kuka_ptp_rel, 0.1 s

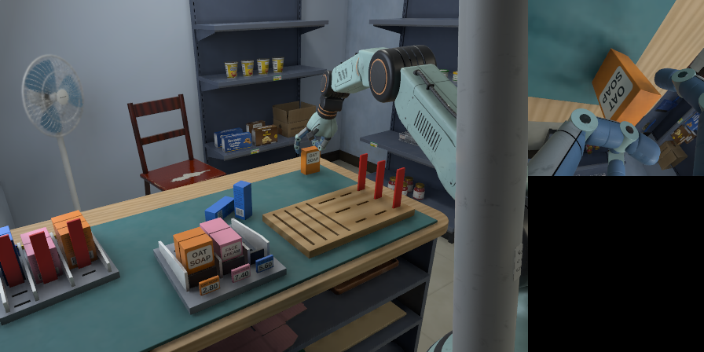R joints 23 49 51 13 50 -23, 688 -268 947, 38 -4 -92, 92 -10 38, 68, tips 0 28 102, 43 24 147, -42 24 146. Torso joints 247. Base. Camera -195 536 1378, 76 -52 -40, -57 -82 -3

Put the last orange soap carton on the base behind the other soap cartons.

GRIP(60.3)
SET_index({index_x -3.0, index_y -1.6, index_z 0.0})
SET_middle({middle_x 2.0, middle_y -1.5, middle_z 0.0})
